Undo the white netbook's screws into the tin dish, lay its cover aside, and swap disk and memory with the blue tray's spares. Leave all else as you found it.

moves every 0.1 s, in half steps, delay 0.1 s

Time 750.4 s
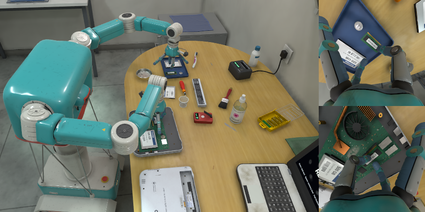C544 R507724460500600500599500515009t500488623i596500608m500511623r404500608e478677394 L529717562497600497514497401036t500525623i597500608m500476623r404500609e467671597

hold
hold
R503484499t500492500m500509500
R503468499t500482499m500516500
R498456499t500485499
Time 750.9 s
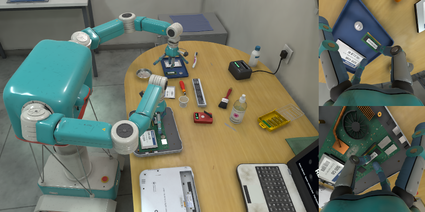C544 R508723460500600500599500515011t500487623i596500608m500512623r404500608e478676394 L529717562497600497514497401036t500525623i597500608m500476623r404500609e467671597

R496458500t500492500 L497496501
R497472501
hold
hold
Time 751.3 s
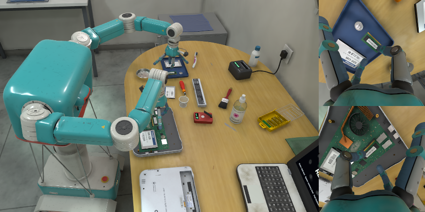C544 R508716460500600500599500515040t500473623i596500608m500526623r404500608e478672395 L529717562497600497514497401036t500525623i597500608m500476623r404500609e466671597

hold
R498488499 L498488499
R498476499 L498476499
R499454497 L498454499
R496436492501500496500t500496500m500504500 L493438495499504497500t500503500m500496500
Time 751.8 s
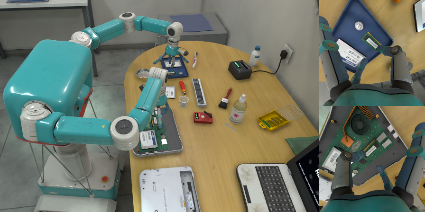C544 R508713460500600500599500515040t500473623i596500608m500527623r404500608e478671395 L529715562497600497514497401036t500525623i597500608m500476623r404500609e467670597

R487432465503500486500t500487500m500513500 L479432477495516485500t500512500m500488500
R477438436505502476500t500484500m500517500 L464434461493530474500t500519500m500481500
R470450414508504469500e466480391 L449444447491542467500
R469460405509504465500e451484379 L444456438493546463500
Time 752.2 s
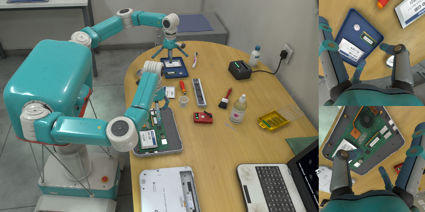C544 R506700453509600503599490514061t500462623i596500608m500537623r404500608e476665386 L525702557507600494502494400056t500535624i597500608m500466624r404500609e463665600

R467466400510504463500m500503500 L442464438496546460500
R465466399510502463500t500499500 L443464436497546456500
R465468399510502463500 L443464436502546456500
R466468402509504465500 L443464436504544455500
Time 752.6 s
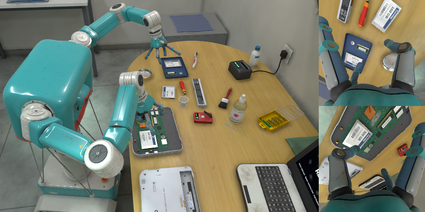C544 R500693432536593510593464510074t500456623i596500608m500544623r404500608e464663359 L514693543533593485466496406074t500544623i597500608m500457623r404500609e453661607

R471470408508504467500 L447468442507538458500
R473474419507502471500 L454472451507532464500
R479480443506500479500 L468480465505524474500
R487486465502500488500 L481486478504514482500
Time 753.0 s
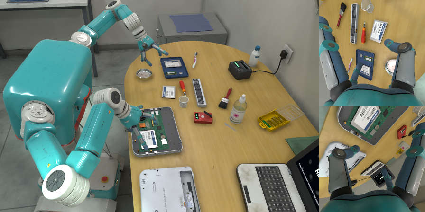C544 R495686412557580516581441505074t500456623i596500608m500544623r404500608e441662338 L504687530554581477443516420074t500544623i597500608m500456623r404500609e450659609

R495492485502500494500 L491492490501506492500
hold
L497498501500500500500
L499498502
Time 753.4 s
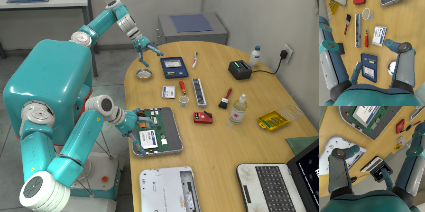C544 R493685408562576518577436503074t500456623i596500608m500544623r404500608e432660334 L502685527559576474439522424074t500544623i597500608m500456623r404500609e449658609

hold
hold
hold
hold
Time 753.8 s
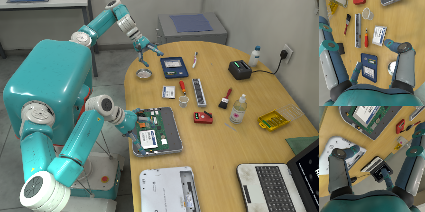C544 R493685408562577517577437503074t500456623i596500608m500544623r404500608e432661334 L502685527559576475439522424074t500544623i597500608m500456623r404500609e449658609

hold
hold
hold
hold
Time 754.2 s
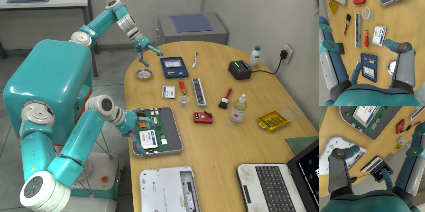C544 R493685408562577517577437503074t500456623i596500608m500544623r404500608e432661334 L502685527559577475439522424074t500544623i597500608m500456623r404500609e449658609

done
